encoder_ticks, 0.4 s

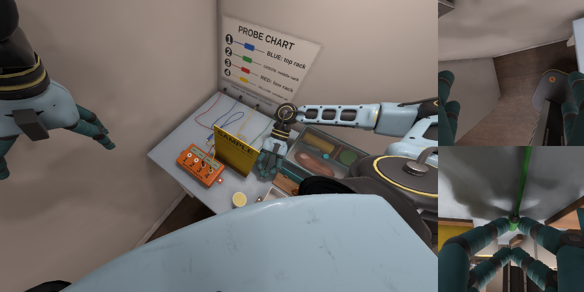R joints 64 83 -96 117 -62 77 -25, 237 -248 31, -53 50 -69, -69 -73 0, 6, tips 18 -8 131, 19 14 131, -19 6 130, -19 -6 130. L joints 146 39 -109 123 -55 107 0, 325 190 335, 6 42 -90, 30 -87 -39, 112, tips 19 66 131, 19 -66 131, -19 -66 131, -19 66 131. Torso joints 729. Base. Head -20 60. Camera 116 -24 553, 47 -17 -86, -34 -94 0
2771,2989,959,3378,1348,2927,1766,6,18,-8,131,19,14,131,-19,6,130,-19,-6,130,3710,2486,805,3446,1419,3270,2049,112,19,66,131,19,-66,131,-19,-66,131,-19,66,131,729,0,0,2048,1819,2728

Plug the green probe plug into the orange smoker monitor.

2861,2908,967,3274,1410,3039,1788,0,19,-4,130,19,8,130,-19,3,129,-19,-3,129,3708,2486,803,3446,1417,3269,2049,112,19,66,131,19,-66,131,-19,-66,131,-19,66,131,730,0,0,2048,1820,2728
